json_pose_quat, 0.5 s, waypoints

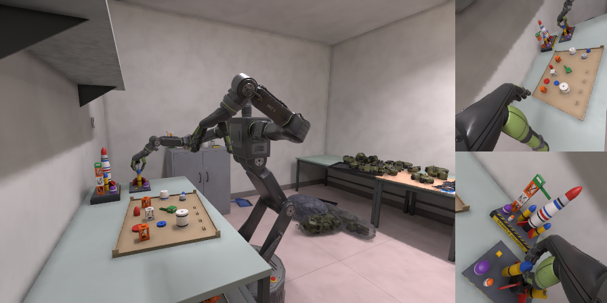R 653 -350 129, 7 -13 -99, 99 15 5, 16, tips 14 30 124, 24 61 126, 6 61 125, -10 43 56, -22 41 51. L 442 501 365, 1 -1 -100, -76 65 -1, 96, tips 15 12 123, 21 -106 124, 4 -106 125, -13 -107 122, -28 -104 102. Base. Camera 686 1138 459, -42 -90 -15, -91 42 0
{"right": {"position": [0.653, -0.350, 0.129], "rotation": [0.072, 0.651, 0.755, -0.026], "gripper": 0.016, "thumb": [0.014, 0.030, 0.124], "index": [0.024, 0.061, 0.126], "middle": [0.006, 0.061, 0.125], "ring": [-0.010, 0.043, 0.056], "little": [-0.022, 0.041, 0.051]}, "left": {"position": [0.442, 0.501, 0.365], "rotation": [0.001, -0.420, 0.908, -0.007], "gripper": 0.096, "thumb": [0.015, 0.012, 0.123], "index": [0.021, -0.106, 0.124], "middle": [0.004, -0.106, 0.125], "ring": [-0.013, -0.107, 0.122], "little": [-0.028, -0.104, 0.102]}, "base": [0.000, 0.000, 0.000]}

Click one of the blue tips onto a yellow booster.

{"right": {"position": [0.653, -0.350, 0.119], "rotation": [0.073, 0.651, 0.755, -0.024], "gripper": 0.001, "thumb": [0.017, 0.047, 0.119], "index": [0.022, 0.050, 0.122], "middle": [0.006, 0.054, 0.122], "little": [-0.021, 0.041, 0.052]}, "left": {"position": [0.442, 0.501, 0.364]}}
